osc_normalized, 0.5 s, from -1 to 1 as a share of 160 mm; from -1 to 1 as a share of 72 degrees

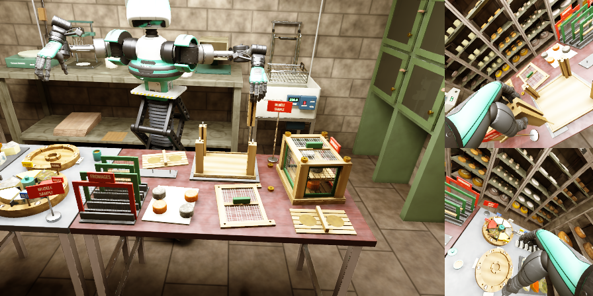R 520 -203 411, 0 0 -100, 100 -1 0, 96, tips 15 -12 123, 21 106 124, 4 106 125, -13 107 122, -28 104 102. L 260 618 328, 0 0 -100, -97 -23 0, 29, tips 15 -24 124, 21 -69 125, 4 -68 125, -12 -62 122, -28 -64 110. Base. Camera 1572 832 766, -85 -23 -47, -27 96 3

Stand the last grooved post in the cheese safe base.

[0.000, 0.000, 0.000, 0.000, 0.000, 0.000, -1.00, 0.000, 0.000, 0.000, 0.000, 0.000, 0.000, 0.000, 0.000, 0.000, 0.000, 0.000, 0.000, 0.000, 0.000, 0.000, -0.005, -0.002, -0.050, 0.000, 0.000, 0.000, 0.70, 0.000, 0.000, 0.000, 0.000, 0.000, 0.000, 0.000, 0.000, 0.000, 0.000, 0.000, 0.000, 0.000, 0.000, 0.000, 0.000, 0.000, 0.000]
